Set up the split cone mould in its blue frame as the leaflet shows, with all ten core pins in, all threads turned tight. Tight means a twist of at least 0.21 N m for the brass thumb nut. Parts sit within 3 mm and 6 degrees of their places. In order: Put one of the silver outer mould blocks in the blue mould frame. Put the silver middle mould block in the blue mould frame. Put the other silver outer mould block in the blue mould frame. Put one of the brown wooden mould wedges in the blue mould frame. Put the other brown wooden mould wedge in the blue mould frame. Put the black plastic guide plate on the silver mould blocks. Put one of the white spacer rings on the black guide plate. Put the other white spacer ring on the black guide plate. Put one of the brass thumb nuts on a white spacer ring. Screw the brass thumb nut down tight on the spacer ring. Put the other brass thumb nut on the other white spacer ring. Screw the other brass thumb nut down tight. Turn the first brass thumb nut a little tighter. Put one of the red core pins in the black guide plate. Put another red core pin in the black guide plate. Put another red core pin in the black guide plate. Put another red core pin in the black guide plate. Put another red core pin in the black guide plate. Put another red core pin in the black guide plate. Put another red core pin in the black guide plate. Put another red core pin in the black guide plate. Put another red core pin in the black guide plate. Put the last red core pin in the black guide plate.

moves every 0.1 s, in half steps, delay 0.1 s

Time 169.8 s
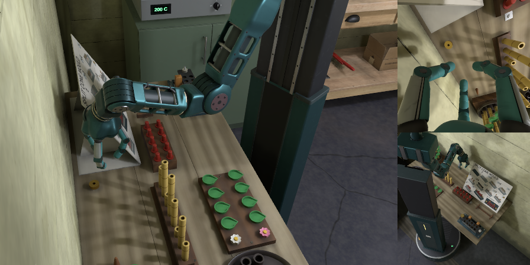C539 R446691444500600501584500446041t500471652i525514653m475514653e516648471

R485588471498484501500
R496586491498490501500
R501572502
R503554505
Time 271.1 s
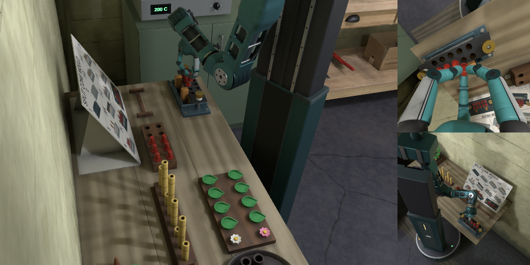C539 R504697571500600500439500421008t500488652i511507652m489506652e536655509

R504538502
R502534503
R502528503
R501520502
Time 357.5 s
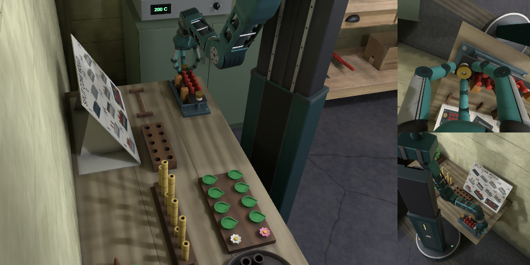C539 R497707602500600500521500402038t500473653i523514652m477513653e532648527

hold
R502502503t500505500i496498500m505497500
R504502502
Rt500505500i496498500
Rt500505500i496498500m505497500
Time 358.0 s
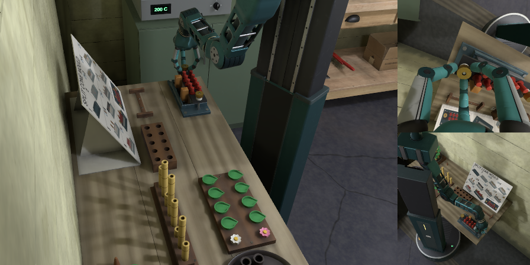C539 R497707602500600500521500402029t500477653i520512652m481511653e532648527

Rt500501500i496498500m505497500
Rt500502499i499499499m502499499
Rt500512494i487492493m513492492
Rt500522489i476486485m524486484
Rt500527485i469482478m531482477
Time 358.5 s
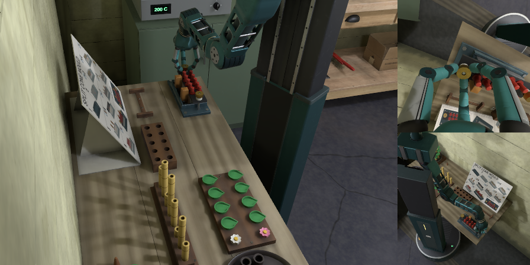C539 R497707602500600500521500402024t500480652i518510652m483510652e532648527

hold
hold
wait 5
R501500502500512500500
R501500502500536500500
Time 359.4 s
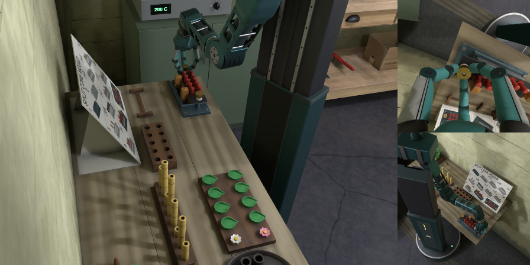C539 R497707602500600500517500401023t500480652i518510651m484509652e532648527

R501500502500554500500
R501500502500560500500
R501500502500548500500
R501500502500524500500
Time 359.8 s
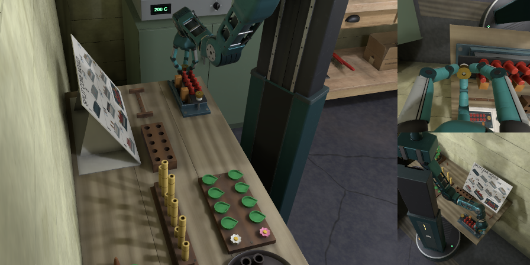C539 R497707602500600500480500402023t500480652i518511652m484509652e528647529

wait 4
R503500501
hold
hold
R504500499500528500500
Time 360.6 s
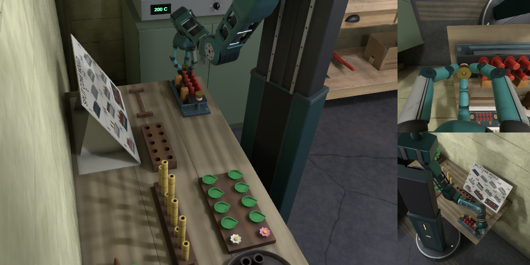C539 R497707602500600500477500403023t500480652i518510652m484509652e528646530

R504500499500552500500
R506500501500560500500
R504500499500558500500
R506500498499538498500i469481478m528484479
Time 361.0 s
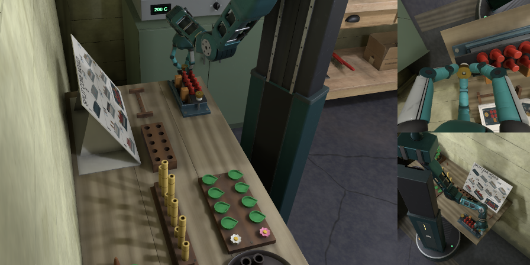C539 R497707603499600501445500416022t500480652i519511652m486508651e524643534

R508500497499516498500i468481478m526485481
hold
Ri468480477m527485481
R503502501500500500500i468480477m528485480
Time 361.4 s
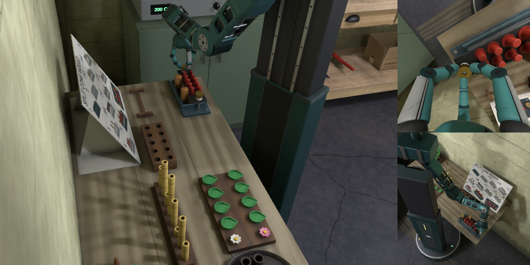C539 R497707603500600501437500423022t500480652i519511652m485509651e523642535

Ri469481477
Ri469480477
Ri469480477
Rt500522489i473483482m525486484
R503500501t500509496i488492494m511494495
R503500498t500499500i500500501m500500501
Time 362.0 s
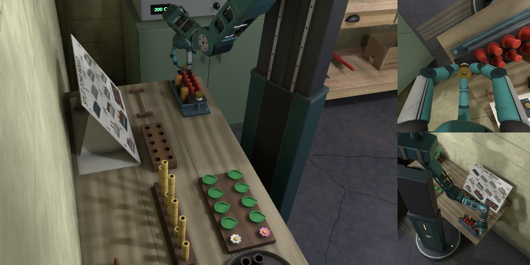C539 R497707603500600501437501422023t500480652i519511652m485509651e523642535

Rt500499500i501500500m499500500
R504502499t500499499i501501499m499500499
R504498499t500499499i502501499m499500499
R503490501t500497500i503502500m498501499
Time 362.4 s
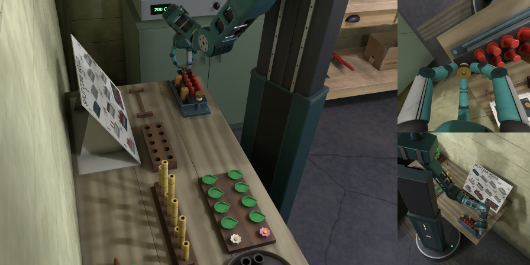C539 R497706602500600501437501422028t500478652i520512652m482511652e523642534

R501482502i502501500
R501476502t500499500
R503480501t500499500m498501500
R501486502m497501500
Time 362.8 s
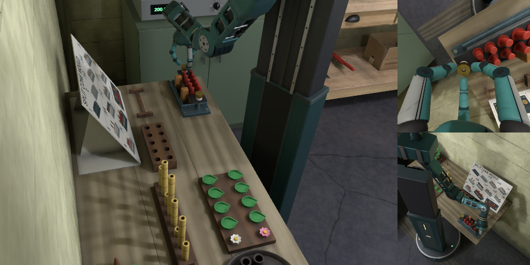C539 R497702602500600501437501423032t500475652i522513652m480511651e523642534

R501494502m498501501
Ri501500501m498501501
R501502502
Rt500499500
hold
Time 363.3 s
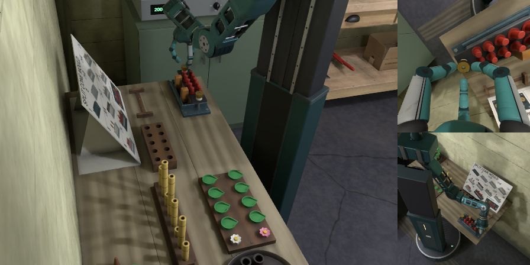C539 R497700602500600501437500423036t500474652i523513653m478513652e523642534

hold
hold
R499504503
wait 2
R504488492500492500500
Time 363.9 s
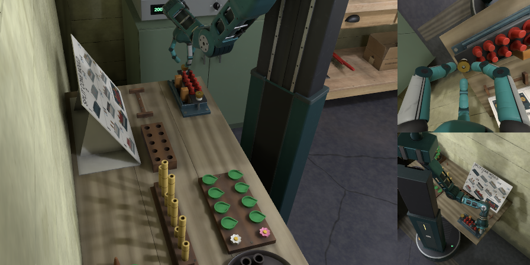C539 R497700602500600501437501423036t500474652i523513653m478513652e523642534

R508474480500484500500
R514480464500476500500
R519492450500470500500
R522500441500466500500
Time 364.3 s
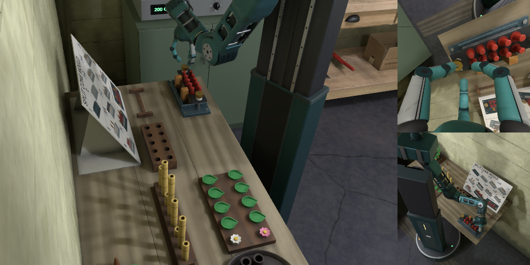C539 R500696595500600501451501413036t500474652i523513653m477513652e528648525

R523504438500464500500
R523506438497464499500
R523504438497462499500
R523504438498462501500
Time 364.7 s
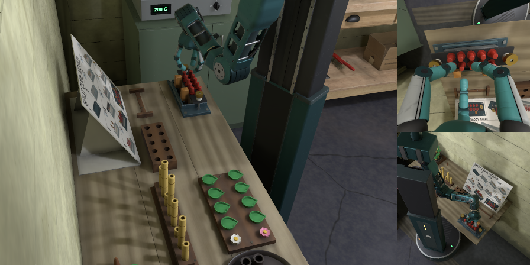C539 R504696580500600501477501403036t500474652i523513653m477513652e537655511

R523504435498464501500
R524504437500464500500
R523504438500462500500
R521504442497464499500
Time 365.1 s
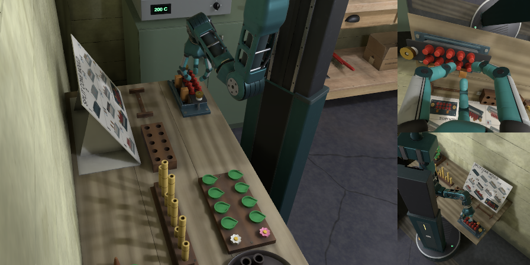C539 R509697566500600501506501400036t500474652i523513653m477513652e547657497

R520508447497470499500
R518520459498476501500
R512532472498482501500
R508536487
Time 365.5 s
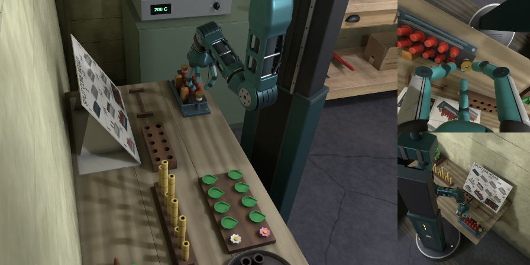C539 R512700556500600500525500403036t500474652i523513653m477513652e553657487

R503534498500498500500
R502528503
R502520503
R503514501
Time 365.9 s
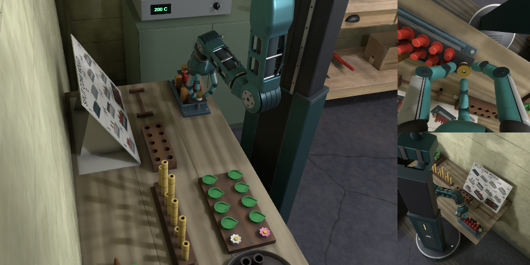C539 R512706555500600500526500403036t500474652i523513653m477513652e554657485

R501510502
hold
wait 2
R504502502t500504500i495497499m504498500
hold
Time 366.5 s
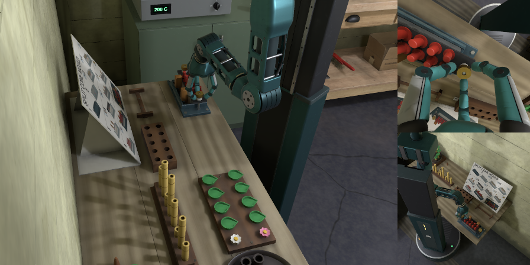C539 R512707555500600500526500403036t500474652i523513653m478513652e554657485

R504502502t500504501i495497500m504498500
Rt500504500i496498500m504498500
Rt500502500i501500500m504498500
Rt500505498i494497497m506497497
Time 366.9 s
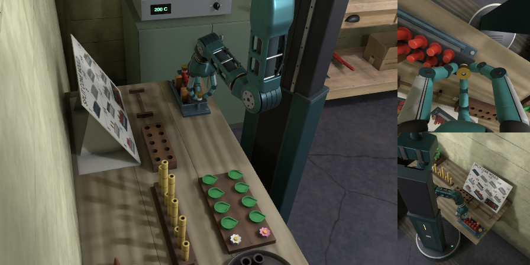C539 R512707555500600500526500403027t500478653i519511653m482510653e554657485

Rt500514493i482490490m517490490
Rt500520490i475486485m523487485
hold
Rt500518491
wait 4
R502500503500512500500
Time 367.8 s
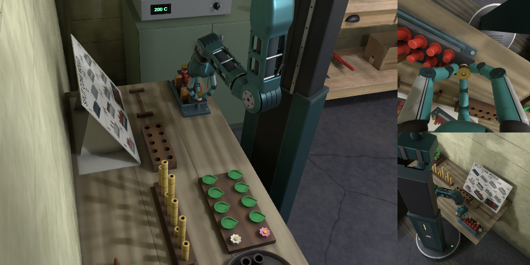C539 R512707555500600500526500403023t500480652i517510652m483510652e554657485

R502500503500532500500
R502500503500546500500
R502500503500550500500t500520490i474485484m525486484
R501500502500552500500t500523488i471483481m528484481
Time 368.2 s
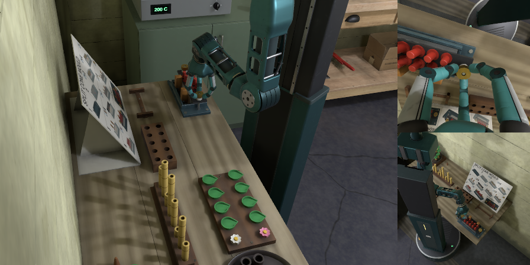C539 R512707555500600500497500400023t500480652i517510652m483510652e553657488

R501500502500554500500t500525486i469482477m531483478
R502500503500546500500
R504502502500532500500i468481477m529484479
R504502502500522500500m529483479
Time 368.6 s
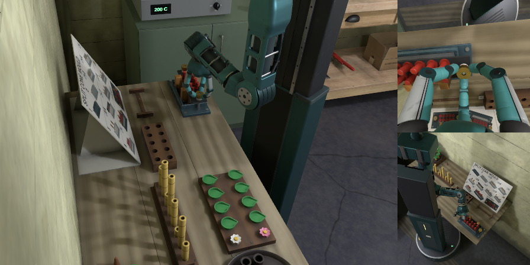C539 R512707556500600501466501406022t500480652i517510652m484509651e551657491

R504500502498520501500
R502500503498520501500
R502502503500518500500
R501502502500526500500
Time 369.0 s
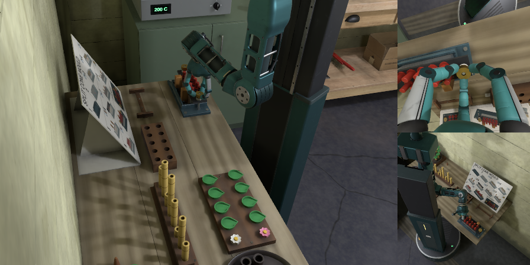C539 R512707555500600500454500411022t500480652i517510652m484510651e550658492

R501502502500542500500
R502502503500540500500
hold
hold
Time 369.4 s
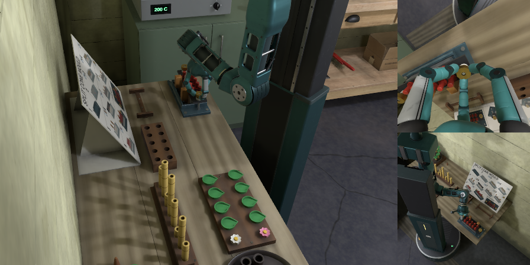C539 R512707556500600501436501423023t500480652i517510652m483510652e547657495

hold
Rt500513494i483490491m517491491
Rt500500499i499500500m501500500
Rt500499500i501500500m499500500
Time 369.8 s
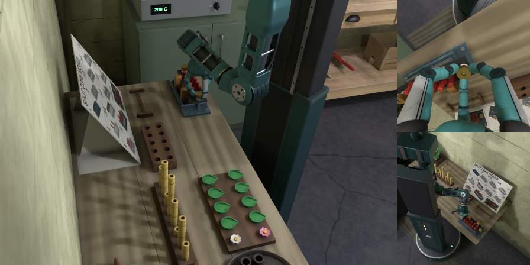C539 R512707556500600501436500423025t500479652i518510652m482510652e547657495

R501502502t500499500i501501500
Rt500498500i501500499m499500499
Rt500498500i501501500m499501500
Rt500493500i506503500m494504500
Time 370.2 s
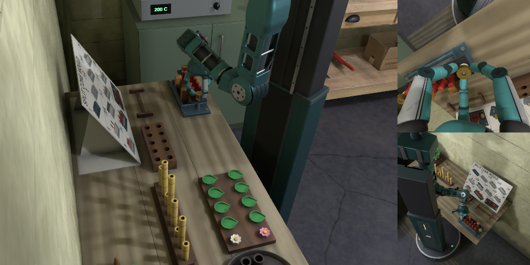C539 R512707556500600501435500424030t500477652i520512652m481511652e547657495

Rt500494500
hold
hold
hold
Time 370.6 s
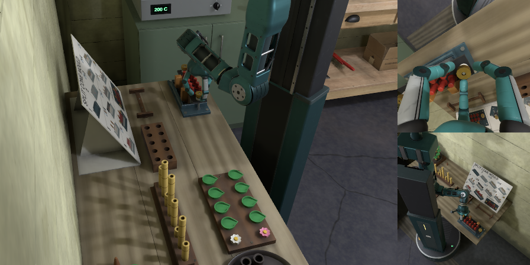C539 R512707556500600501435500424042t500471652i526515653m475514652e547657495

Rt500500501
R503494501
R503480501500498500500
R501462502500496500500
R501446504
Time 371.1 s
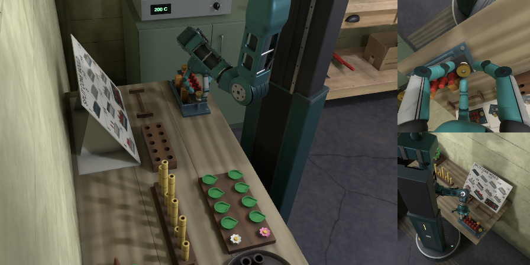C539 R512702555500600501436501423042t500471653i526515653m475515652e547657496

R498436511
R492432523
R486440532
R482458537
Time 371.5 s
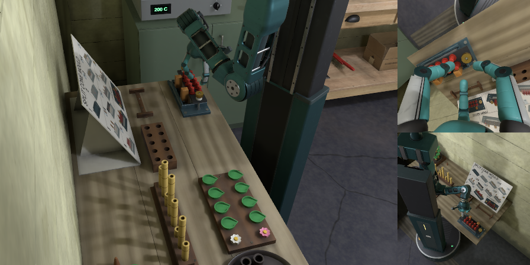C539 R510687559500600501436501423042t500471653i526515653m475515652e541657502

R483476536
R488486528
R494494519
hold
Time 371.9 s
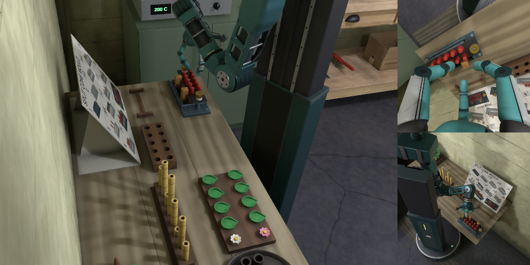C539 R507683565500600500436500423042t500471653i526515653m475515652e536655508

hold
hold
hold
R501502502
